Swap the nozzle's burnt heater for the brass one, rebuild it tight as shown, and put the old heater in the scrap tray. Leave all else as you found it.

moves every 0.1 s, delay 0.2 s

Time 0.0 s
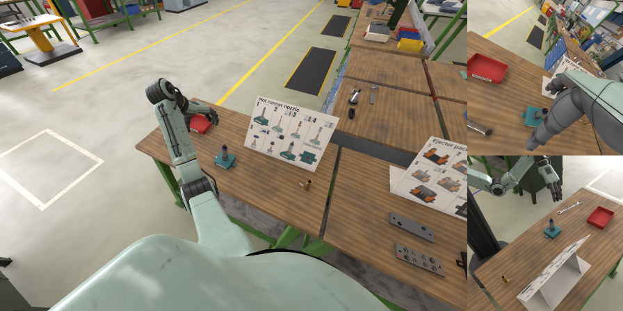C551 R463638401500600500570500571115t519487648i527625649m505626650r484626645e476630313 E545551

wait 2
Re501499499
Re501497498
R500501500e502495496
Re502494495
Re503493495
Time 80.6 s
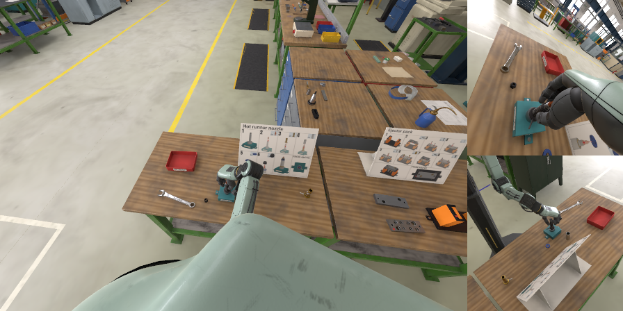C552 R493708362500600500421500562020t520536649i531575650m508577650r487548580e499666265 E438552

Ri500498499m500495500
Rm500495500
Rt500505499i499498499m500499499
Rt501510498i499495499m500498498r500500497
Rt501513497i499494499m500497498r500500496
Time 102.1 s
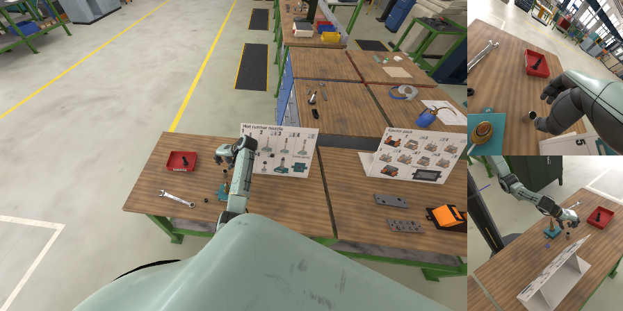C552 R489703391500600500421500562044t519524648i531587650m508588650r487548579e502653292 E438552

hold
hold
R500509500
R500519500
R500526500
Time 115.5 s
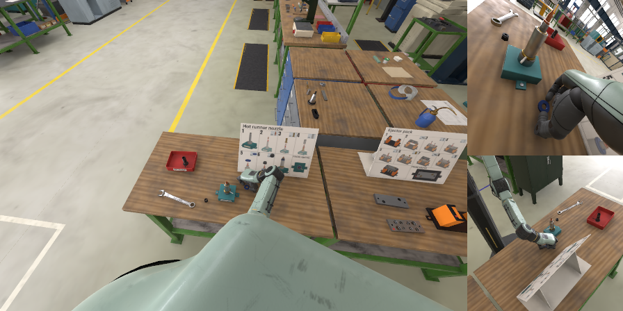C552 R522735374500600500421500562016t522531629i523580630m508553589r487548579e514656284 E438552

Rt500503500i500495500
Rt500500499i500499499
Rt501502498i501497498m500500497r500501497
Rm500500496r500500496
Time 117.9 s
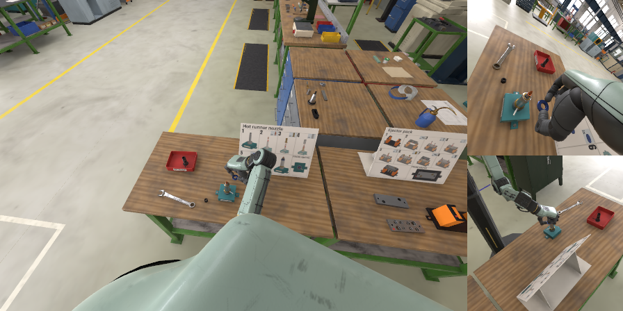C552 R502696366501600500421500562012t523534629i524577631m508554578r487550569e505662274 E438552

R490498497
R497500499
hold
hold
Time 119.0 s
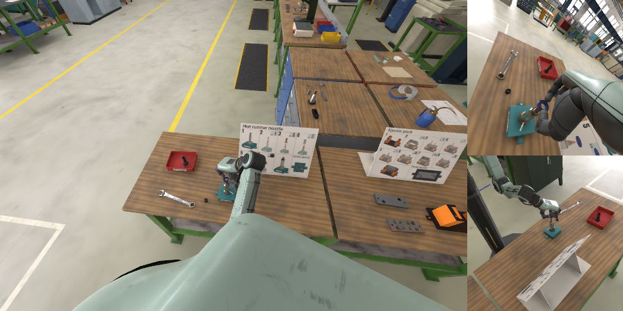C552 R494695363500600500421500562012t523534629i524577631m508554578r487550569e500664270 E438552

R500522500
R500518500
R500514500
R500511499
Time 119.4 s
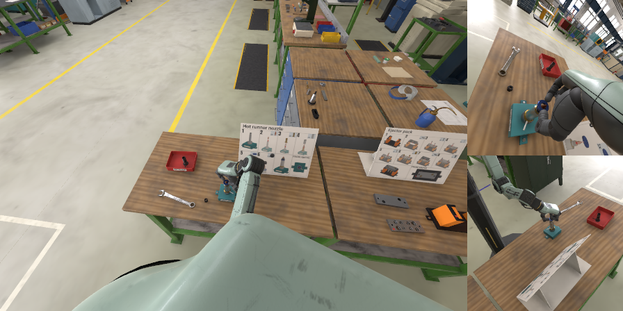C552 R494703363500600500421500562012t523534629i524577631m508554578r487550569e500665268 E438552

R499507499
hold
hold
Rt500501499
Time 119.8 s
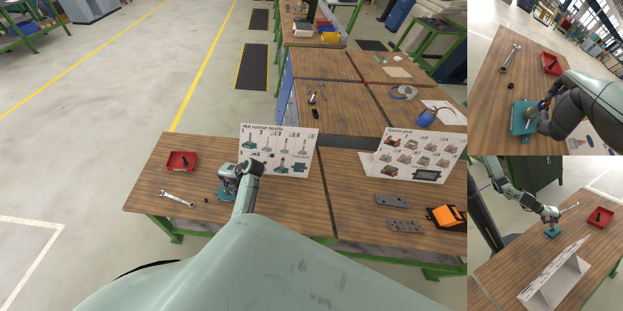C552 R494706363500600500421500562012t522534629i524577631m508554578r487550569e499665267 E438552

Ri500499500
Rt500499500i500501500
hold
Rt500498500i500502500
hold
Rt500497500i499503500
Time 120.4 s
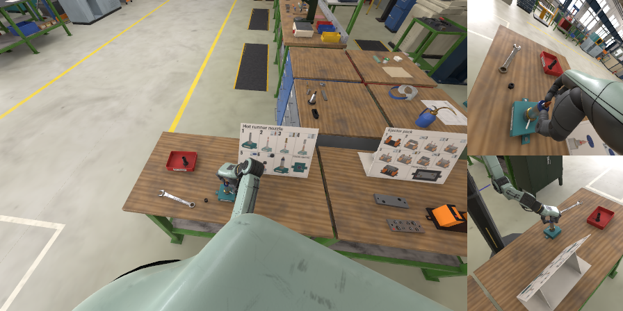C552 R494706363500600500421500562013t522533629i524577631m508554578r487550569e499665267 E438552

Rt500494500i499507500m500499505r500499505
R500499500t500493501i499508500m500500507r500499507
R500496500t500501500i500501500m500500507r500499507
R500485500m500500506r500499505
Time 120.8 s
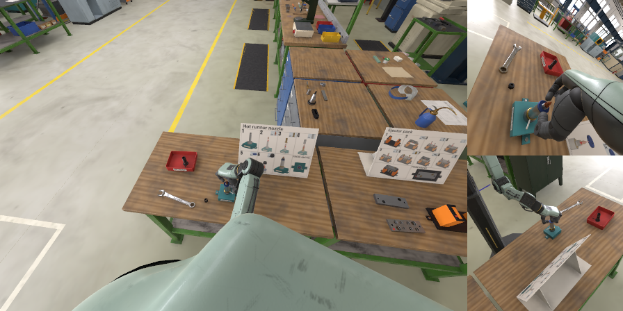C552 R494707363500600500421500562020t522528629i523583631m508553581r487550572e499665267 E438552

R500474500r500499504
R498466499m500499503
R492470497
R482492494500501500500m500500501
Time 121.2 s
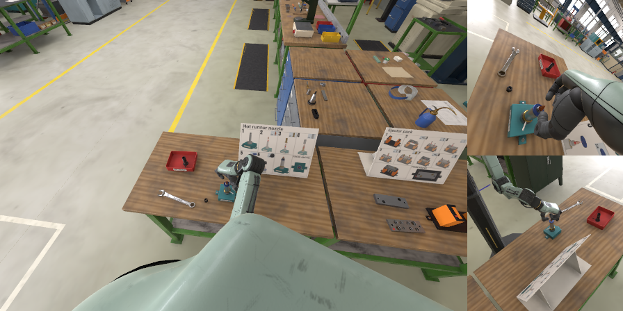C552 R494698363500600500421500562018t522530629i523582631m508553588r487548579e500665268 E438552

R472515491
R464530488499501500500
R460536488
R461538487500501500500
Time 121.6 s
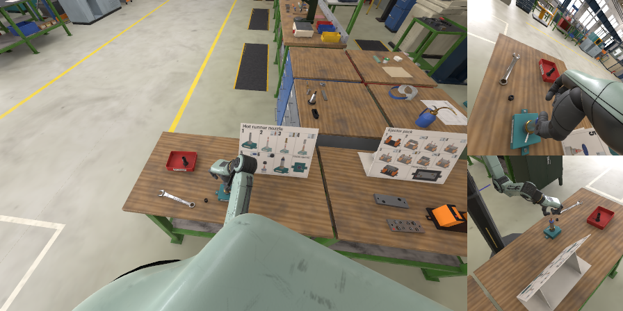C552 R484698360500600500422500563017t522531629i523582631m508552590r487548580e497666265 E438552

R466534488
R475525491501501501500
R484516494
R492508497
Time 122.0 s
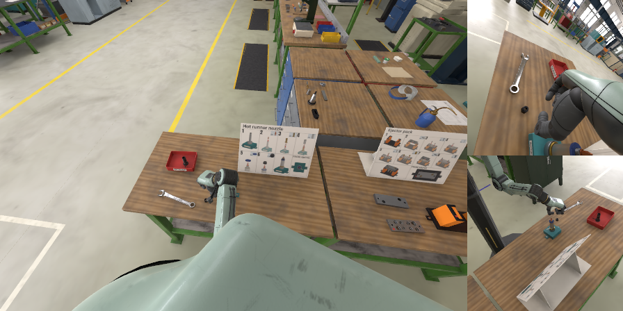C552 R468713355501600499423501564017t522531629i523582631m508552590r487548580e492668256 E438552

R497503499
R500501500
hold
hold
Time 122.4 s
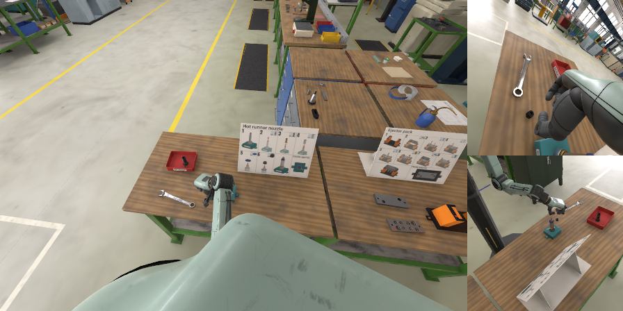C552 R465716354500600500423500564017t522531629i523582631m508552590r487548580e492669253 E438552

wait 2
R499509499
R498519498
R498525498
R499527498
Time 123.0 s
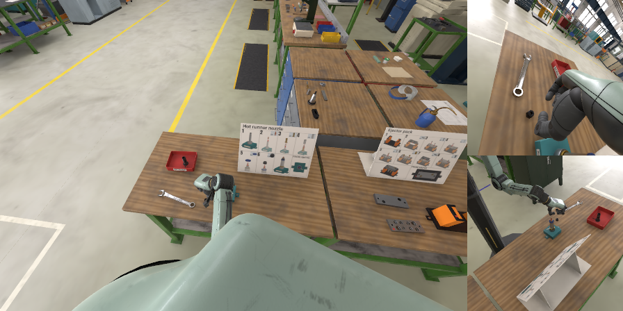C552 R465718354500600500423500564017t522531629i523582631m508552590r487548580e492669253 E438552

R500526499
R500523500
R500517500
R500511500
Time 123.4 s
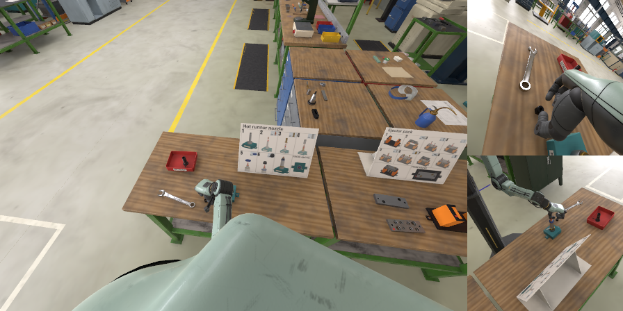C552 R465729353500600499423500564017t522531629i523582631m508552590r487548580e492669252 E438552

R500506500
hold
hold
Rt500501500i500498500
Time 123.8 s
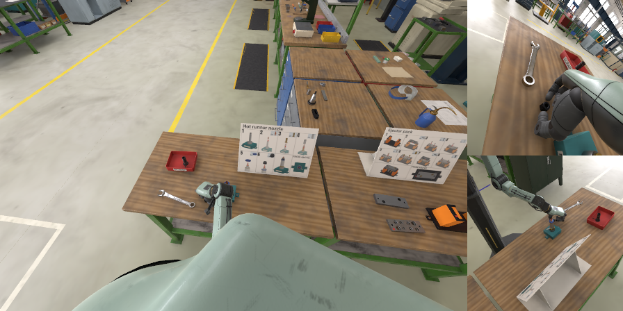C552 R465735353500600500423500564017t522531629i523582631m508552590r487548580e492669252 E438552

Rt500505500i500495500
Ri500495500
Ri500495500
Ri501495500
Rt500501500i501495500
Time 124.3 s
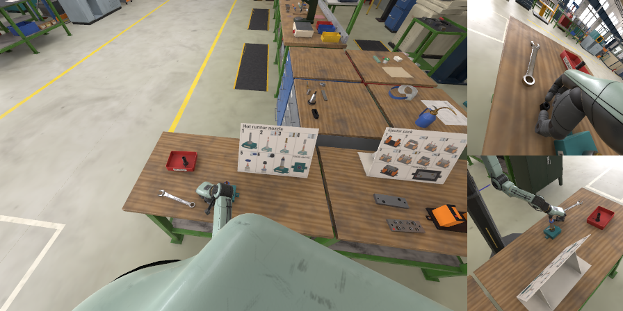C552 R465735353500600500423500564013t522533629i523579631m508552590r487548580e491669252 E438552

Rt500502500i501495500
Rt500503500i500495500
Rt500499500i500499500
Rt500501498i500498498m500500499r500500499
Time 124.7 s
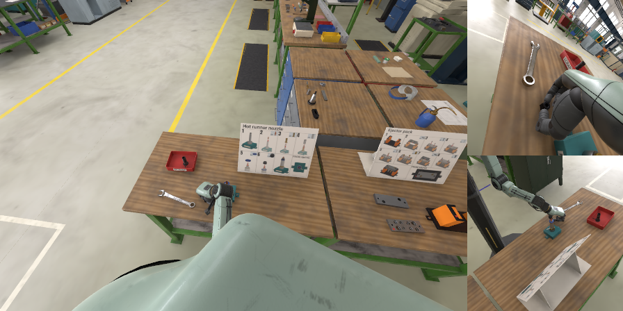C552 R465735353500600500423500564007t522536629i524573631m508552590r487548580e491669252 E438552

Rt501503498i501496497m500500496r500500497
Rt501506497i501495497r500500496
Rt501505498m500500496
Rt500505499i501494498m500500496r500500497
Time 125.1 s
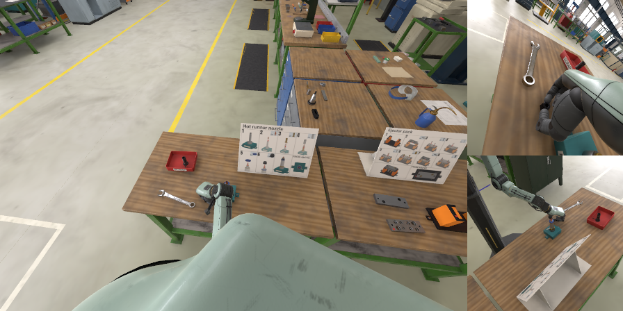C552 R465735353500600500423500564006t522537628i524571630m508553588r487548578e491669252 E438552

Rm500500496r500500497
Rm500500496r500500497
Rm500500496r500501497
R500499500t501505498m500500496r500501497
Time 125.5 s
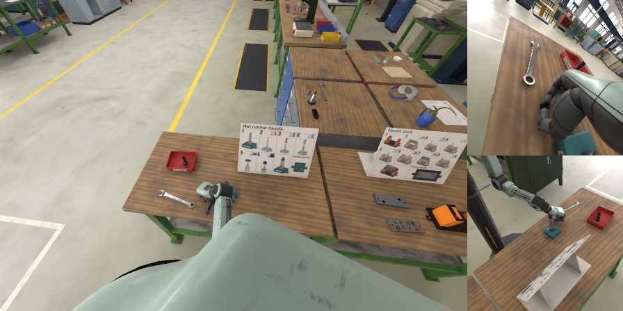C552 R465735353500600500423500564005t522537628i524571631m508553583r487548574e492669252 E438552

R500494500
R500487500m500501497r500501497
R500476500500499500500
R500466500500497500500
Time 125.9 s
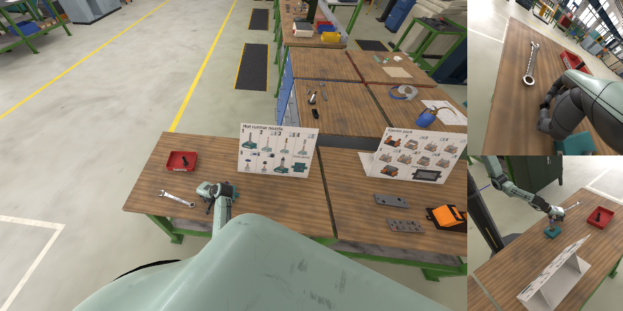C552 R465734353500600500423500564005t522537628i524571631m508553578r487549570e491669252 E438552

R500458500500496500500r500502499
R501454501500495500500
R506455503499495500500
R514459505499495500500
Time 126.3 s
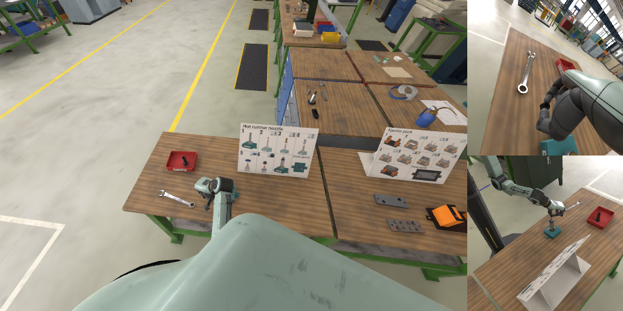C552 R465720353500600501421499561005t522537628i524571631m508554576r487551568e492669252 E438552

R528469510499494500500
R540478514499494500500
R547483517499495500500
R546486517499495500500
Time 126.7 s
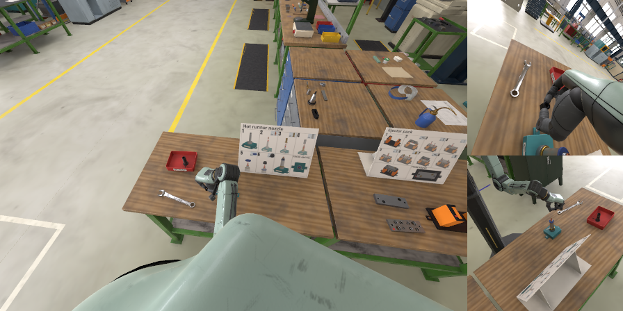C552 R471702355500600501416499554005t522537628i524571631m508554576r487552568e493668260 E438552

R536489514499496500500
R523492509499498499500
R512496504500499499500
R505498501
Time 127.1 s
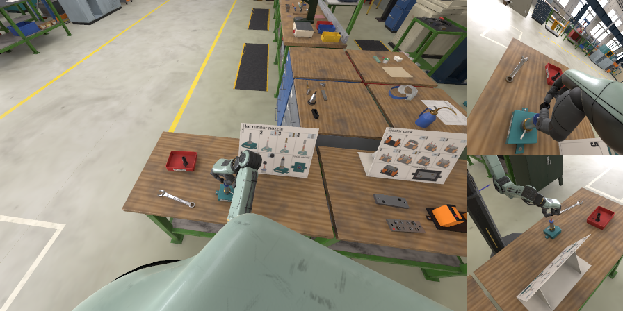C552 R488697361499600500413499549005t522537628i524571631m508554576r487552568e500664272 E438552

hold
hold
hold
hold
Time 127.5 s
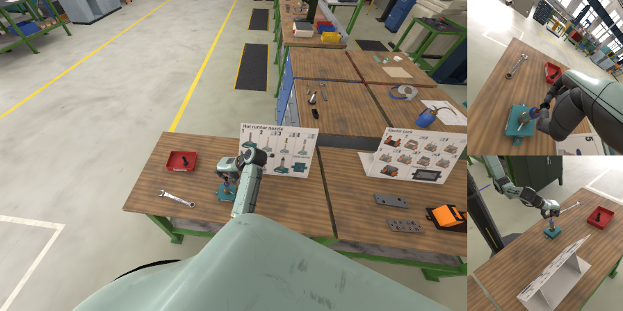C552 R493695363500600500412500547005t522537628i524571631m508554576r487552568e502663274 E438552

hold
R499501500500492500500
R499503500500484500500
R499504500500478500500
R499504500499475500500
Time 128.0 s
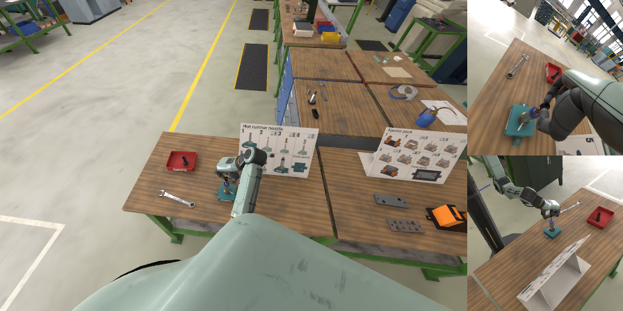C552 R493695363500600500410500543005t522537628i524571631m508554576r487552568e502662275 E438552

R499505500499476500500
R499507500500478500500
R499510500500483500500
R499513499500489500500
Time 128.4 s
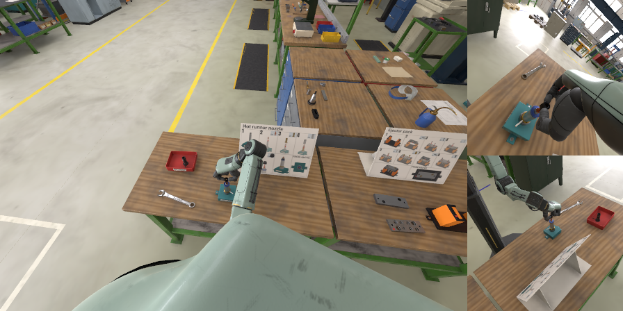C552 R493697363500600500400500509005t522537628i524571631m508554576r487552568e503658284 E438552

R500513499500494500500
R500511500500497500500
R500506500
hold
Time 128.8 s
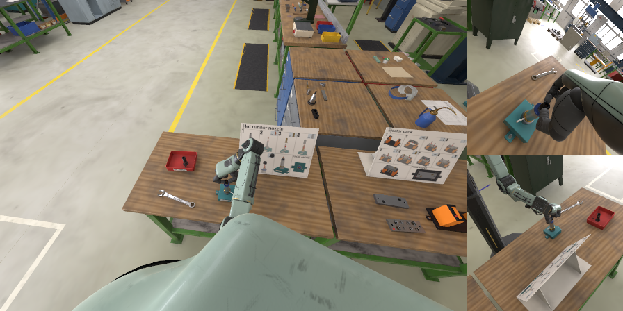C552 R492703363500600500401500489005t522537628i524571631m508554576r487552568e503656288 E438552

hold
R500501500500518499500t500506498i501493496
R501501500500537499500
R502500500500544500500
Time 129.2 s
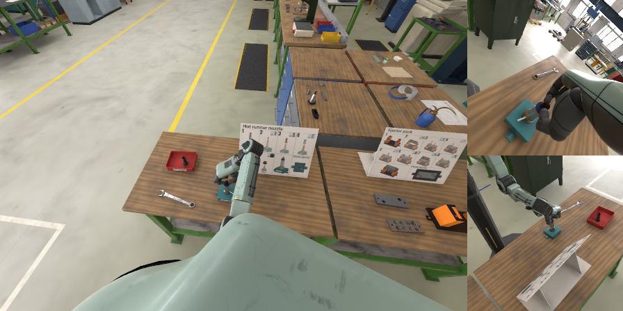C552 R492704363500600500401500488006t523537628i524571631m508554576r487552568e503655288 E438552

R502500499500544500500t500507498
R502500499501543500500
R501500499501542500500
R501500498501539500500
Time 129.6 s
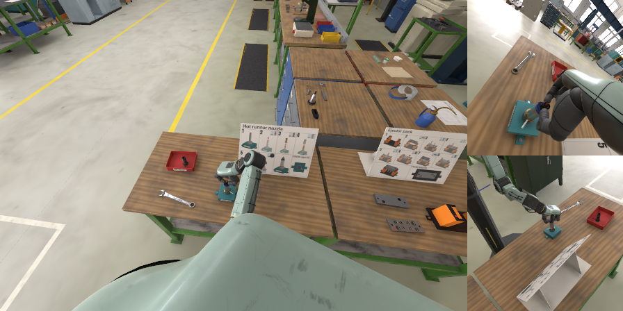C552 R493704363500600499412501548006t522537629i524571631m508554576r487552568e501663273 E438552

R501500498501537499500
R501500498500535499500
R500500498500533500500
R500500498501532500500
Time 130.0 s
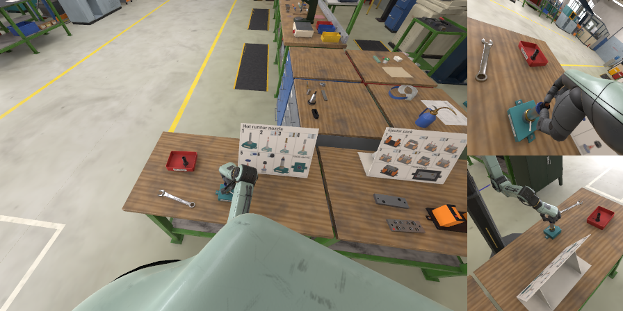C552 R494704363500600500449500586006t521537629i524571631m508554576r487552568e495668257 E438552

R500500498501531499500
R500500498500530499500
R500500498500530500500
R499500498500530500500
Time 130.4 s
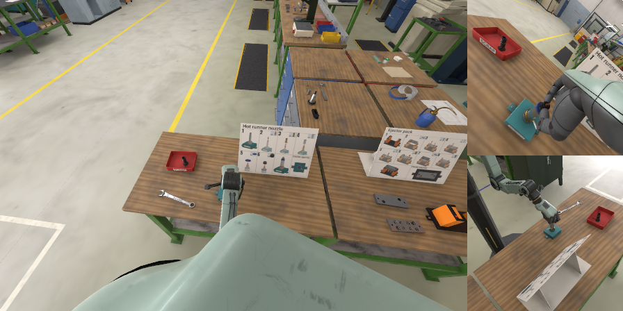C552 R494704362500600500503500600006t521538629i524571631m508554576r487552568e492669249 E438552

R499500498500531499500
R499500498500533499500
R499500498500535500500
R499500498499537500500
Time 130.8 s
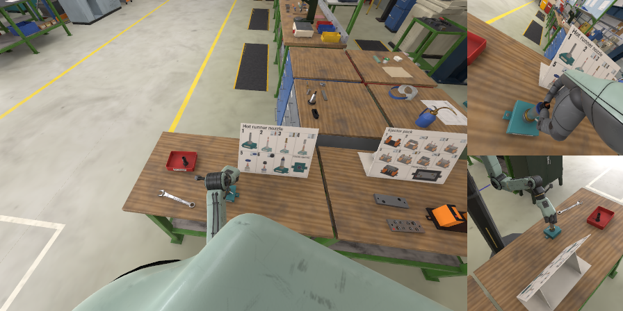C552 R494704362500600500547500588005t522538629i524571631m508554576r487552568e490669250 E438552

R498500498499538500500
R498500498499540500500
R498500498499543500500
R498500499499538499500t501504498i501495497
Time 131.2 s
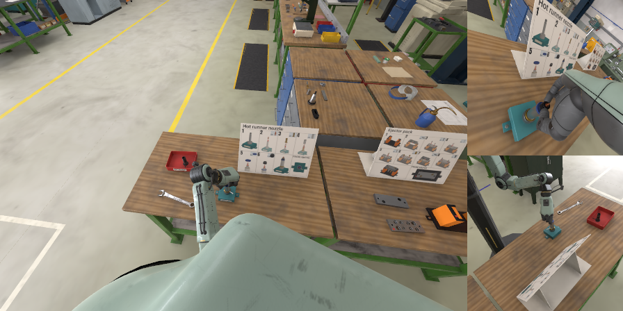C552 R494704361499600501587500550005t522538629i524571631m508554576r487552568e487667260 E438552

R498500499499522499500t500501500i500499500
Rt500499500i500501500
hold
R500500500500495500500t500499500i500501500
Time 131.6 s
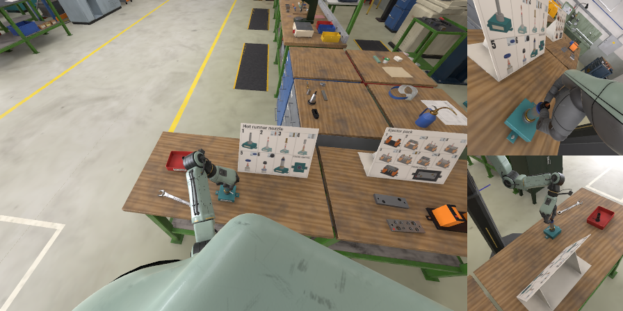C552 R494705360500600501600500500006t522538629i524572631m508554576r487552568e483663273 E438552

R500500501500478500500t500499500i500501500
R501500501500463500500t500496500i499504500
R502499500500459500500t500494500i499508499m500499505r500498504
R502499500500459500500t500496500i499508499m500498508r500499506
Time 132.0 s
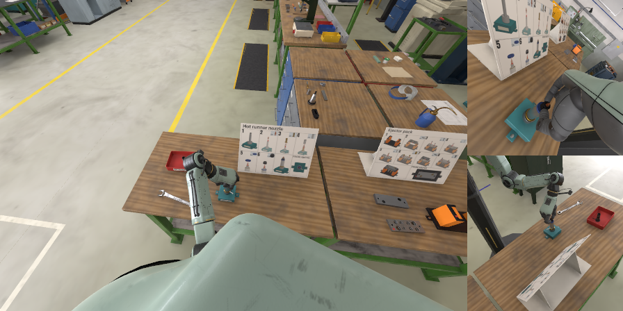C552 R494705361500600500599500515008t522536629i524574631m508554576r487552568e484664270 E438552

R501500501501461500500t500499500i499504500m500498509r500499506
R501500502501463501500m500500507r500499506
R501499502501465501500i500499500m500501505r500498505
R500499501501467500500i500499500r500498505
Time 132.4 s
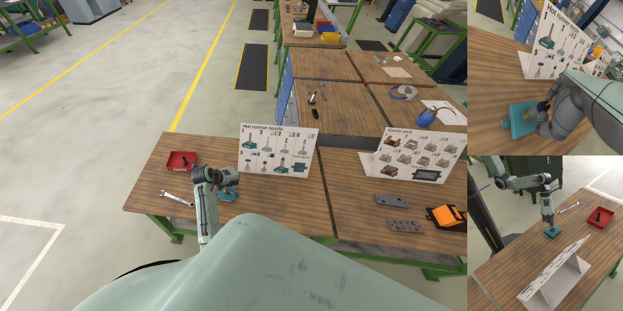C552 R494705361500600499572500569016t522531629i523582630m508552584r487551573e488668256 E438552

R500500501501469500500m500500502r500499503
R501500501501470501500
R501499502501470501500m500500501
R500499502501470501500
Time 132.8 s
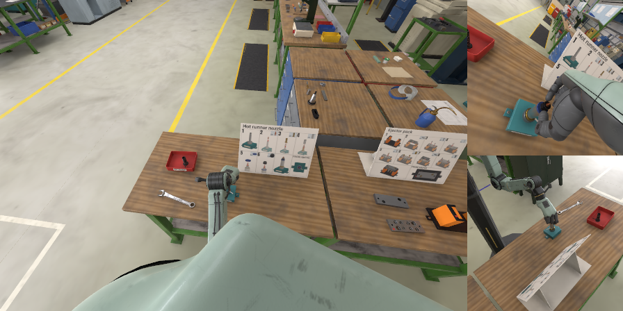C552 R494705362501600499529501596016t522532629i523581630m508552589r487548579e491669249 E438552

R500500501500470501500
R500500501500469501500
R499500502500467500500
R499500502500465500500
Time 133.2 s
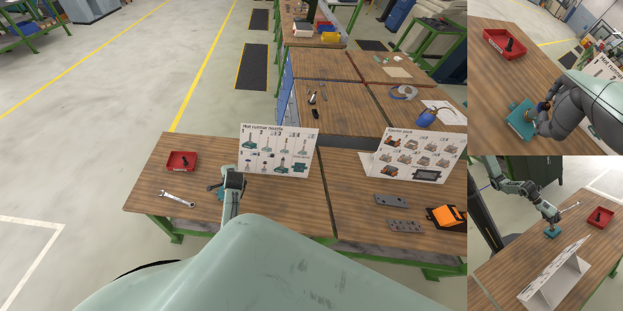C552 R494705362500600500482500598015t522532629i523581631m508552589r487548580e493669251 E438552

R499499501500464501500
R499499501499462501500
R499500501499459500500t500503500i500497500
R499500501499457500500t501505500i501495500
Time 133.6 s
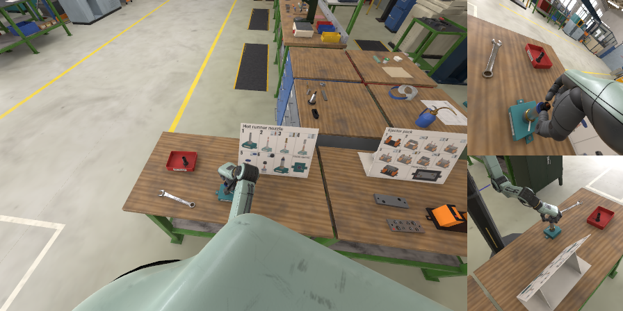C552 R494705363501600501440500580015t522532629i523581631m508552589r487548580e497667262 E438552

R498499500499457501500i501495500
R498499500499456500500t500501500i500495500
R498499500499465500500t500497500i500495500
R498499500498483500500i501495500
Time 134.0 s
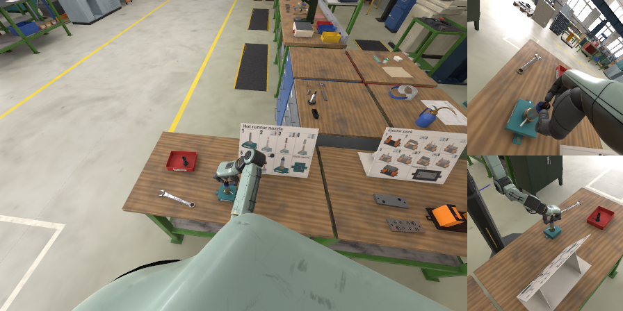C552 R493705363500600501402500521010t522535629i524577631m508552589r487548580e502660279 E438552

R499499499i501495500
Ri501495500
R501499499500500500500i500498500
Rt500503499i500498498m500500499
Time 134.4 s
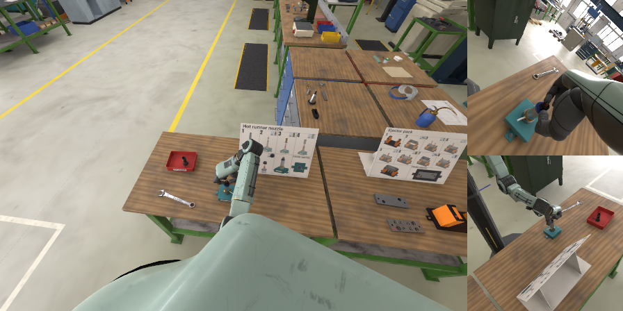C552 R492705363500600500401500488009t522533629i524571631m508552589r487548580e503655288 E438552

Rt500505498i500496497m500500497r500501497
Rt500507497i501493496m500500496r500500496
R501500500500510500500m500500496
R501500500500528500500t500506498i501492496m500500496r500500497
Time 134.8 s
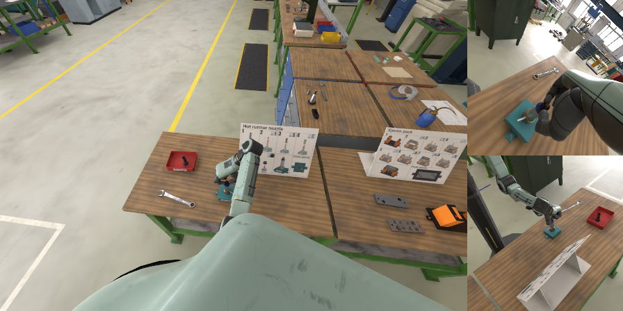C552 R492704363500600500401500488008t522534628i524570631m508552589r487548580e503655288 E438552

R502500500500540500500m500500496r500500497
R502500500500543500500m500500496r500500497
R502500499500543500500m500500496r500501497
R502500499501542500500m500500496r500501497
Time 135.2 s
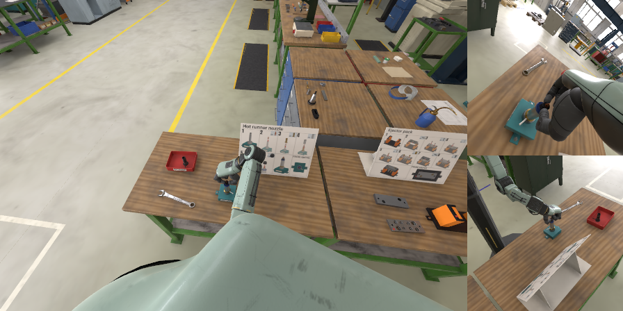C552 R493704363500600500403500524005t522537628i524570631m508552583r487549574e502660279 E438552

R501500499501541499500
R501500498501539499500i502491496m500501497r500501497
R501500498501536500500
R501500498500533500500
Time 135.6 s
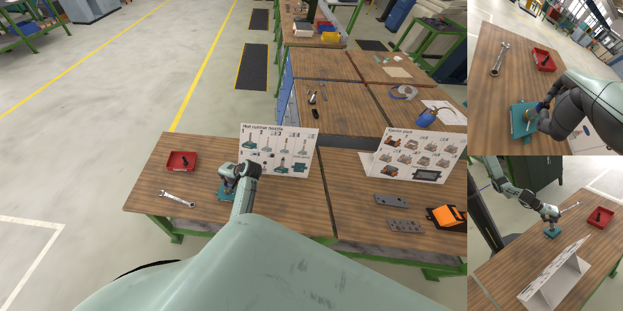C552 R494704363500600499431500573005t522537628i524570631m508553579r487549571e497667262 E438552

R500501498500532500500t501505498m500501499r500502498
R500501498500531499500
R500500498500530499500
R499500498500530499500
